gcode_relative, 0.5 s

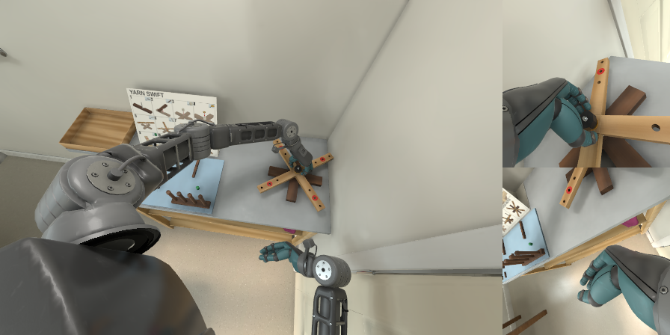R 251 79 172, -87 36 -33, 46 37 -80, 10, tips 15 34 125, 21 59 125, 4 59 125, -12 60 122. L 578 313 92, -1 2 -100, -49 87 2, 42, tips 14 -19 124, 24 -76 125, 6 -76 125, -10 -42 59. Base. Head 61 62. Camera 191 56 879, 23 41 -88, 87 -49 0

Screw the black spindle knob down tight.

T2 G91 G1 X0.1 Y-3.9 Z-0.3 A-0.2 B-0.5 C40.9 S42.4
T2 M100 (thumb) 0.9 -2.9 0.0
T2 M100 (ring) 0.1 1.9 5.3
